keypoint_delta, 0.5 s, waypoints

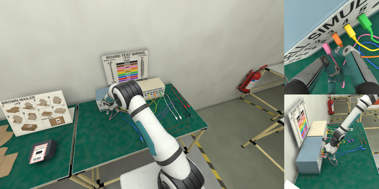R -281 799 689, -16 87 47, 28 50 -82, 39, tips 0 28 100, 10 -2 142, 16 22 109, -16 22 108, -10 -2 142. Base. Camera 1731, 0 68 73, 100 0 0

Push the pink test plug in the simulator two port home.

R495499513500497503502501495t500501500i488502492m500500500r500500500l511501494 B500500500
